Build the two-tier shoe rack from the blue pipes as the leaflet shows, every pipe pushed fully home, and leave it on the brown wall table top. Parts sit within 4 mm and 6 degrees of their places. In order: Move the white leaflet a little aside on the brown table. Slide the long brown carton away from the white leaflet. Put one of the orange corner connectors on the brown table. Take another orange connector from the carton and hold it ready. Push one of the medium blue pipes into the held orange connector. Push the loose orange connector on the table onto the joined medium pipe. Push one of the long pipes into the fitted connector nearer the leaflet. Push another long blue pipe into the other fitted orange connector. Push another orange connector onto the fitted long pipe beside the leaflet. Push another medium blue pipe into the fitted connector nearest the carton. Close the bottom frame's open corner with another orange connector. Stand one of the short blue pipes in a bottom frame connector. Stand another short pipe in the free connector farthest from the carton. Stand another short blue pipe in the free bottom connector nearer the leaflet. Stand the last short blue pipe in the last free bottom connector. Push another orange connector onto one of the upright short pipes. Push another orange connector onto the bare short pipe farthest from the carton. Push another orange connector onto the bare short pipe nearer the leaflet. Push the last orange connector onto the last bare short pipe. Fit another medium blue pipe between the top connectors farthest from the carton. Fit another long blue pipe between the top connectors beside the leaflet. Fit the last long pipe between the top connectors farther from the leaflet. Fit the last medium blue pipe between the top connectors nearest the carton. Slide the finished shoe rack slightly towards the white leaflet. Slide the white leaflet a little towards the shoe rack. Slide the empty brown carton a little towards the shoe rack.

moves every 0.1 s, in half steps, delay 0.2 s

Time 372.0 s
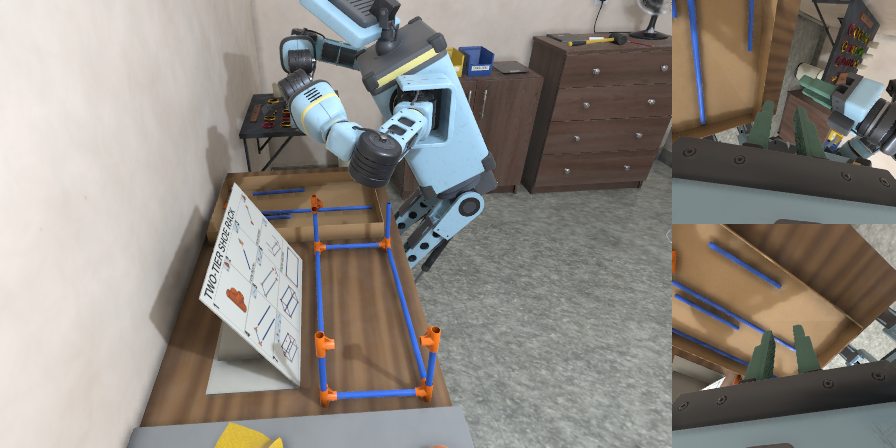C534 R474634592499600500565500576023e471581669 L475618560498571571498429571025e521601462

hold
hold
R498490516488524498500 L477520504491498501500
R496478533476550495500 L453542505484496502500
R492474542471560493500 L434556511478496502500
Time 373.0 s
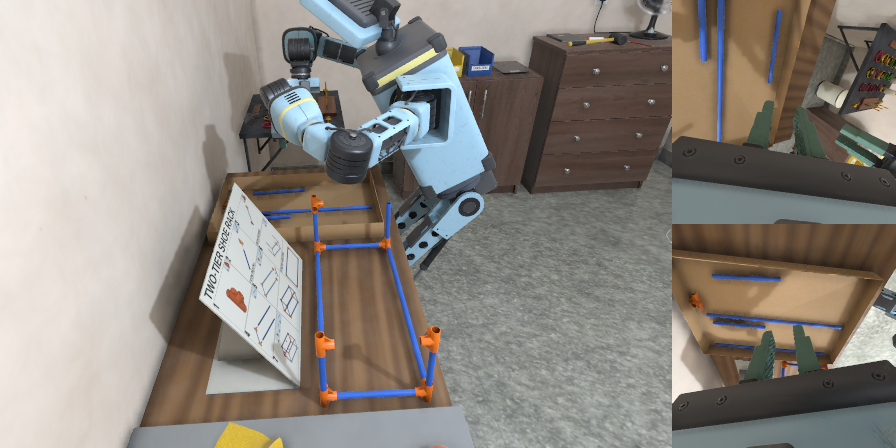C534 R473626603500596471597507524023e478584698 L455635563493585552495448585025e502602474

R495472541470556471500e547516583 L417568509472492506500
R495472541471554469500 L418566507472492506500
R495470541471552465500 L418566507472492506500
R495470541471548463500 L417566509472492506500
R493472540473544464500 L417566509471492508500
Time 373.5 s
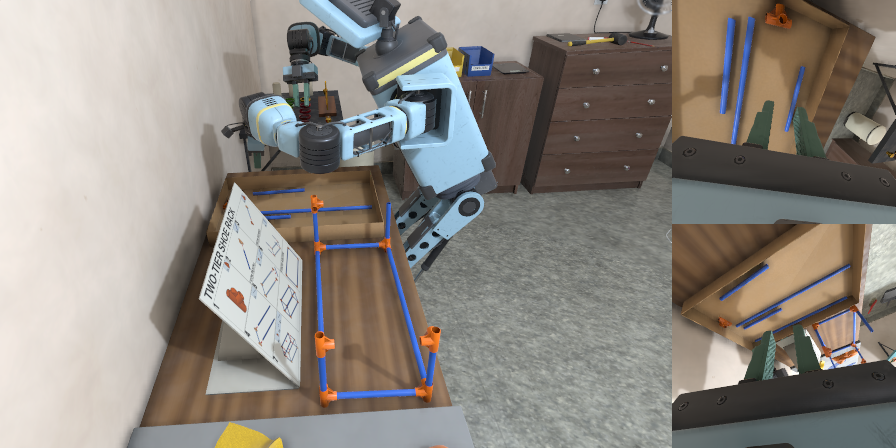C534 R472619614501584445594481473023e491590720 L432653565486595527492472596025e486605492

R493476534477538465500 L420564508471492508500
R497486520485522479500 L425562505474494507500
L436560505478494507500
R500500500 L460556504487496506500
L483550500
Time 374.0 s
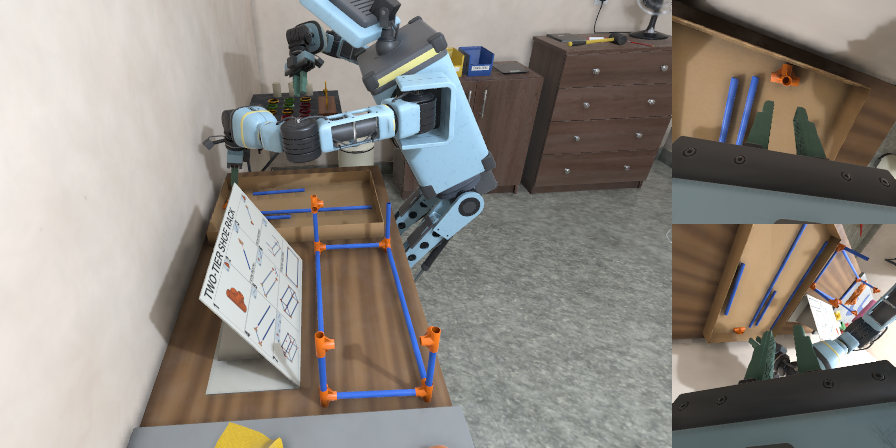C534 R470613623502570429572450452023e501595729 L411671567480598501486496599025e476609515

L494528498
hold
hold
R500500500 L503518503498494499500
L503534503497490501500
